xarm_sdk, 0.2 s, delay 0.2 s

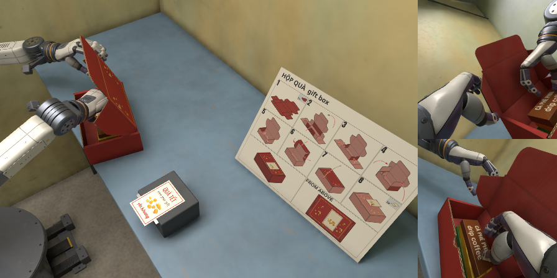R 621 61 882, 20 28 -94, 50 80 34, 33, tips 5 16 124, 21 64 125, 4 65 125, -12 65 122, -28 67 109. L 619 209 947, 75 -40 -53, -47 24 -85, 60, tips 15 -8 125, 17 -81 125, 4 -84 125, -12 -85 122, -27 -87 109. Camera 781 -718 1604, 14 64 -76, 98 -22 -1
right.set_servo_cartesian([621.2, 61.1, 881.5, 160.2, 1.0, 147.5])
right.set_gripper_position(293)
right.move_thumb(5.3, 16.4, 124.0)
right.move_index(20.9, 64.4, 125.2)
right.move_middle(4.3, 64.6, 125.0)
right.move_ring(-12.2, 65.3, 121.9)
right.move_little(-28.1, 66.7, 109.3)
left.set_servo_cartesian([619.1, 209.5, 947.1, -121.7, -0.7, -117.8])
left.set_gripper_position(529)
left.move_thumb(14.8, -8.1, 124.5)
left.move_index(17.1, -81.2, 125.2)
left.move_middle(3.8, -84.4, 125.5)
left.move_ring(-12.5, -85.1, 121.8)
left.move_little(-27.4, -86.8, 109.1)

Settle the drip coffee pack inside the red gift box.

right.set_servo_cartesian([617.6, 61.9, 872.8, 160.2, -0.1, 148.0])
right.set_gripper_position(253)
right.move_thumb(24.6, 22.4, 125.9)
right.move_index(20.9, 64.5, 125.3)
right.move_middle(4.4, 64.8, 125.1)
right.move_little(-28.0, 66.6, 109.3)
left.set_servo_cartesian([621.4, 196.6, 945.6, -122.1, -0.1, -119.1])
left.set_gripper_position(542)
left.move_thumb(14.8, -10.3, 124.5)
left.move_index(25.8, -88.3, 125.3)
left.move_middle(3.8, -85.2, 125.0)
left.move_ring(-12.5, -85.2, 121.8)
left.move_little(-27.3, -86.4, 109.1)
